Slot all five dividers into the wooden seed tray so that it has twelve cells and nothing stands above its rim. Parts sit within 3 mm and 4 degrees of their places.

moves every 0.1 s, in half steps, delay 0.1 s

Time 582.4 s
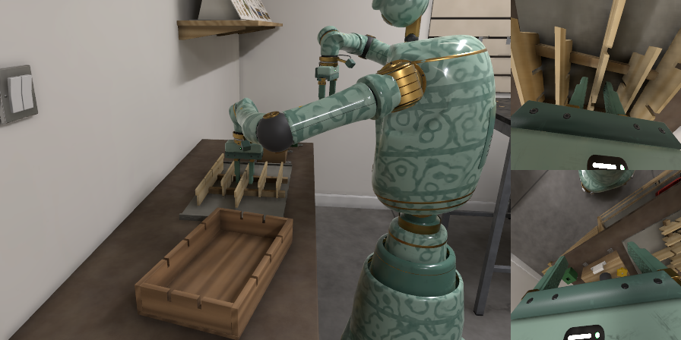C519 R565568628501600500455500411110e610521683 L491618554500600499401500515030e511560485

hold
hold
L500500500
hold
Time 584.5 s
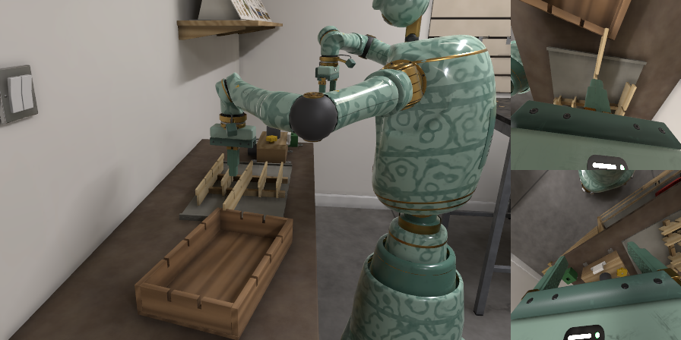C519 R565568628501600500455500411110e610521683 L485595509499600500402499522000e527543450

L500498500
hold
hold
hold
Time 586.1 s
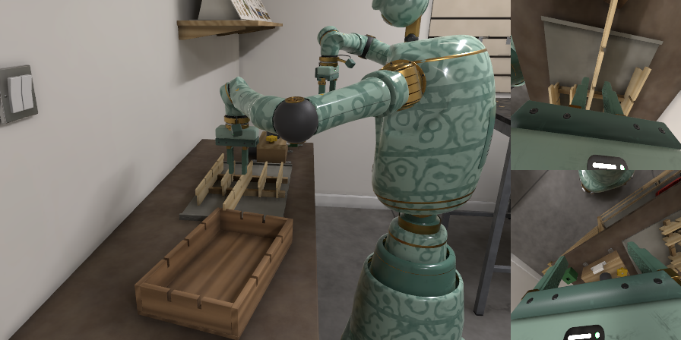C519 R565568628501600500455500411110e610521683 L487600524501600500402501519026e519547460

hold
hold
hold
hold
L500520500
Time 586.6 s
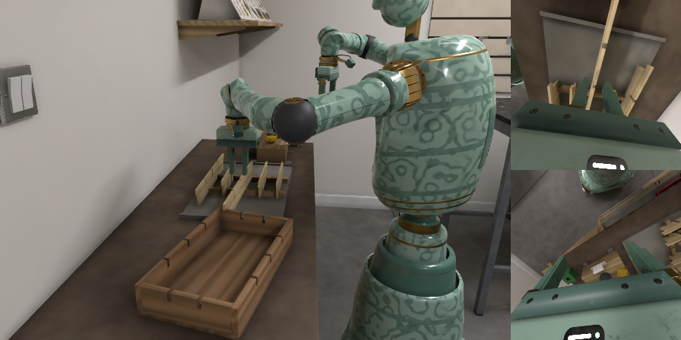C519 R565568628501600500455500411110e610521683 L488600525501600500402501519026e519548460

L500540500
L500544500
L500542500
L500538500500500500500
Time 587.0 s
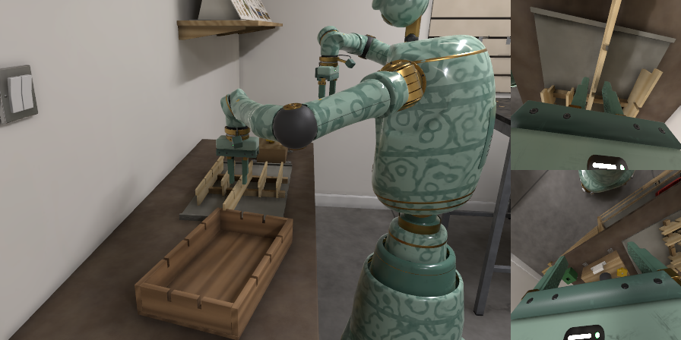C519 R565568628501600500455500411110e610521683 L487608525501600500402501519026e520551461

L502534501
L502520499
hold
hold
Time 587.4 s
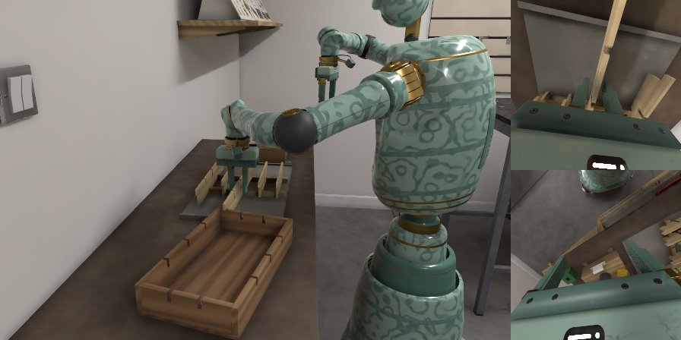C519 R565568628501600500455500411110e610521683 L487614525501600500402501519026e520554461

L500498500500500500474
hold
hold
L502500501
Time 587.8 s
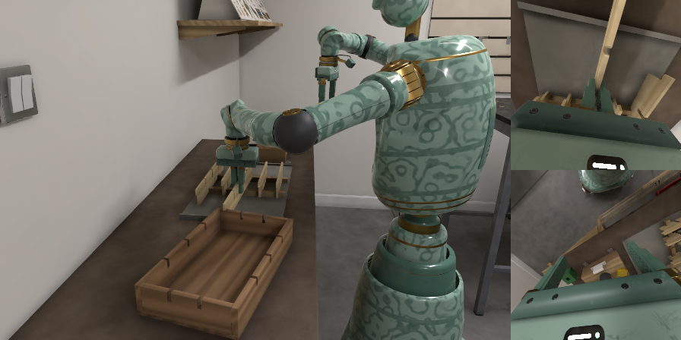C519 R565568628501600500455500411110e610521683 L487614525501600500402501519005e520554461

hold
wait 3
L500470500
L501438498
L498418485
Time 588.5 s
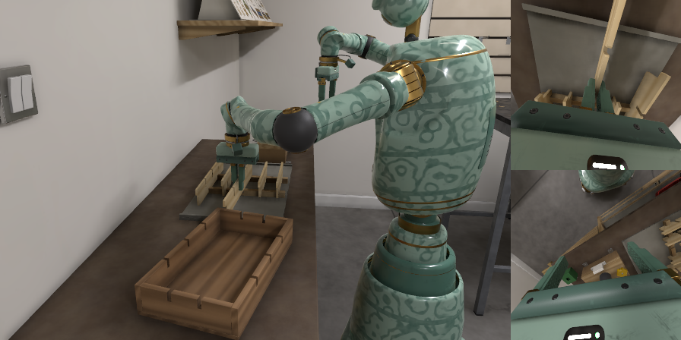C519 R565568628501600500455500411110e610521683 L487610525501600500402501519005e520553461

L496416464
L491442433498502499500
L488472409500506500500
L485490396500506500500
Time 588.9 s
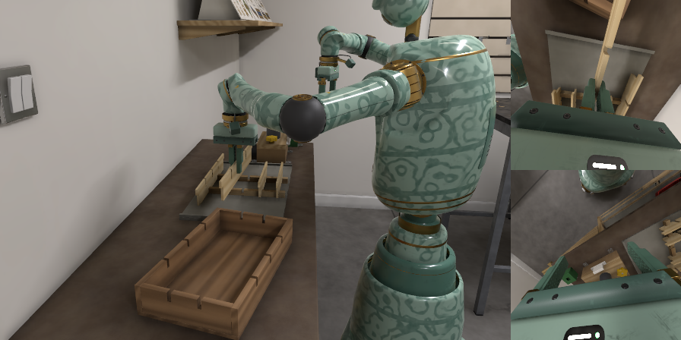C519 R565568628501600500455500411110e610521683 L486596515501600500402501521005e523545455

L484496394498506499500
L484498394498506499500
L484498394499504502500
L484498394499504502500
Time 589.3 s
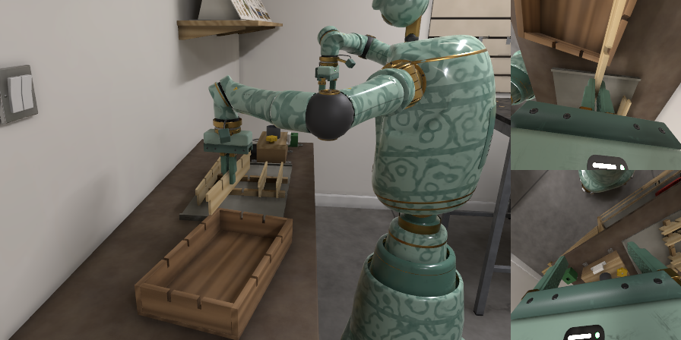C519 R565568628501600500455500411110e610521683 L483595492501600500403501525005e533541443

L485498396498504499500
L485498394498506499500
L485500394499506502500
L485500396499504502500
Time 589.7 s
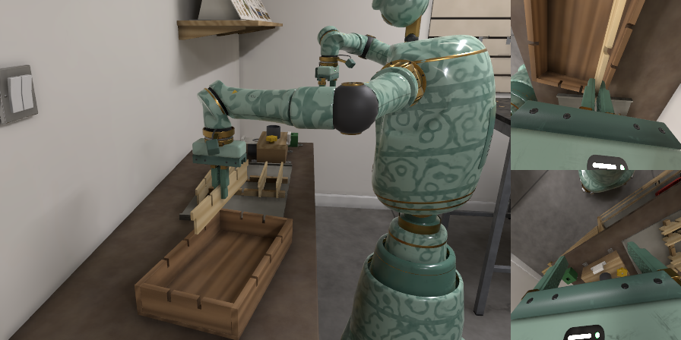C519 R565568628501600500455500411110e610521683 L479595469501600500404501529005e542537437

L485498396498504501500
L486498401498506501500
L489504410500506500500
L493520436
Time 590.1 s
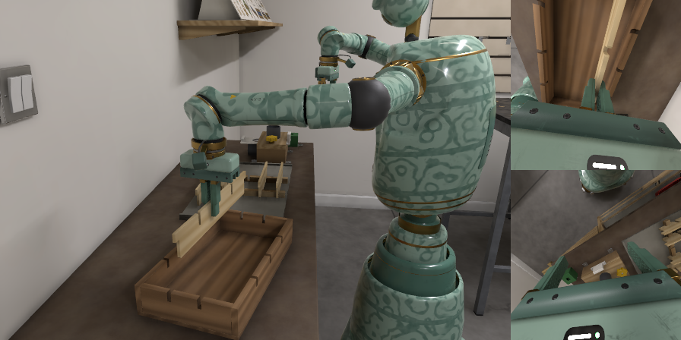C519 R565568628501600500455500411110e610521683 L476596446501600500406501533005e547534434

L494532463498500501500
L496528484
L501516498
hold
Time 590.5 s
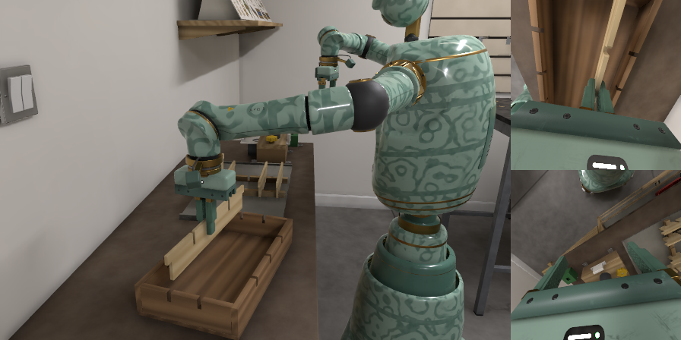C519 R565568628501600500455500411110e610521683 L475601439501600499406501533005e546535434

L502502501
hold
hold
hold
L499506502502500499500
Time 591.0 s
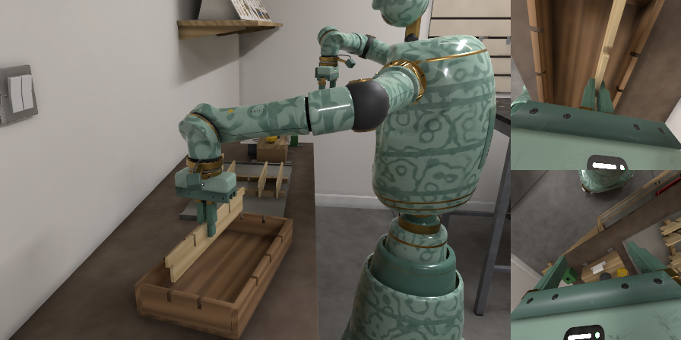C519 R565568628501600500455500411110e610521683 L476602439500600499406501533005e546535434

L497518503
L495530503
L498536501
L500542500
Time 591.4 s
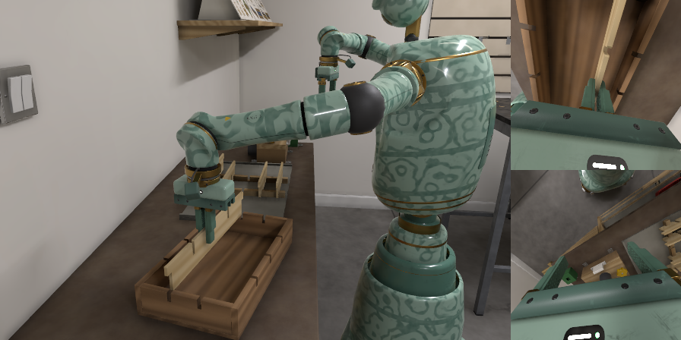C519 R565568628501600500455500411110e610521683 L475607439501600500406501534005e545536435

L500542500
L500530500
L502514499
L506504500
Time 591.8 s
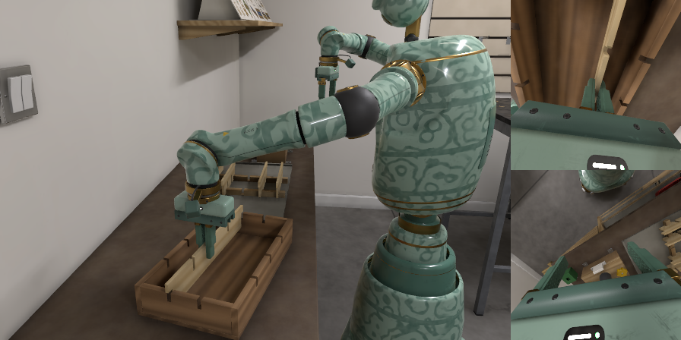C519 R565568628501600500455500411110e610521683 L475614439501600500406501534005e543538436

L509506498
L507508498
L502508499
L500508500
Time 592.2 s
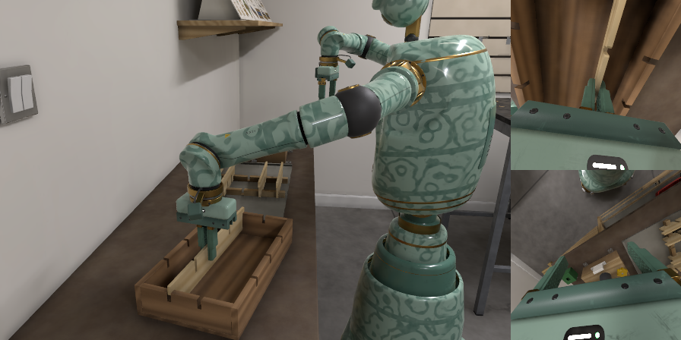C519 R565568628501600500455500411110e610521683 L475616439501600500406501533005e544538436

L499512502
hold
L500502500
L500498500
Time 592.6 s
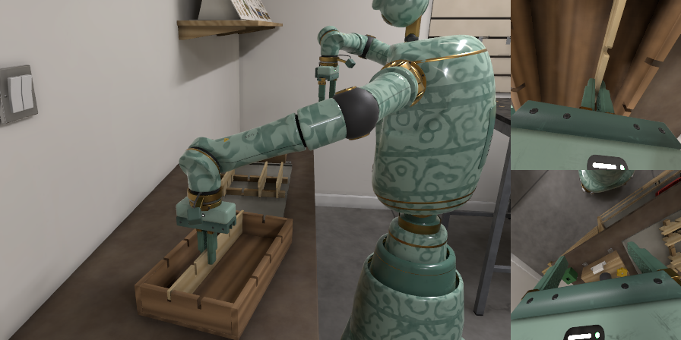C519 R565568628501600500455500411110e610521683 L475618439501600500406501533005e543539436

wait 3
L500504500
L500510500500500500525
hold
hold
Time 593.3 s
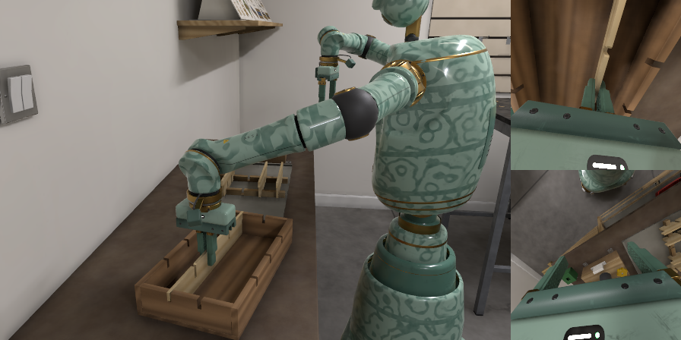C519 R565568628501600500455500411110e610521683 L475619439501600500406501533005e542539437

hold
L502500501
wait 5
L502498499
hold
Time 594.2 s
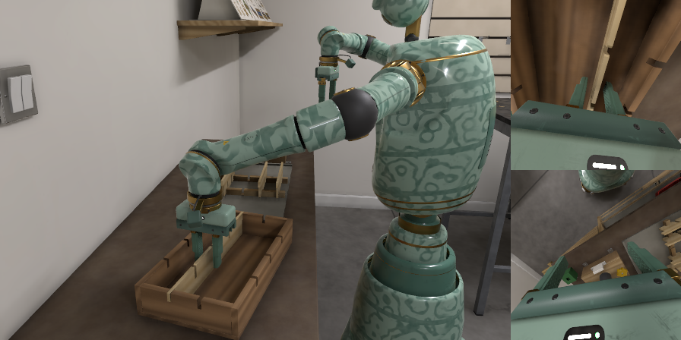C519 R565568628501600500455500411110e610521683 L475619439501600500406501533030e542539437

hold
hold
L500468500
L499434502
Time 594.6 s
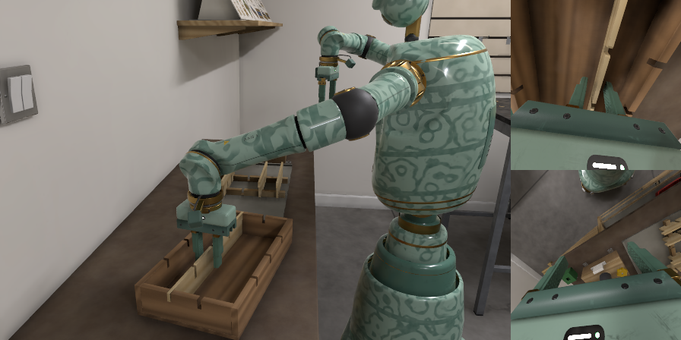C519 R565568628501600500455500411110e610521683 L475619439501600500406501533030e543539437

L500414516
L498416537
L495442569500496500500
L492474597500494500500
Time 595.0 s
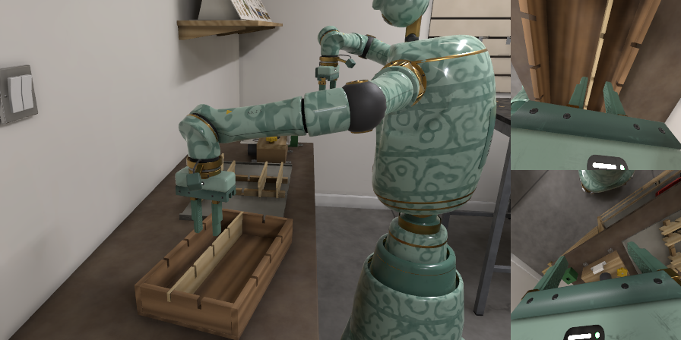C519 R565568628501600500455500411110e610521683 L475601445501600500406500533030e545536435

L491494609500494500500
L490500611500494500500
L493500610e457516530
L492498612502496501500e454518537
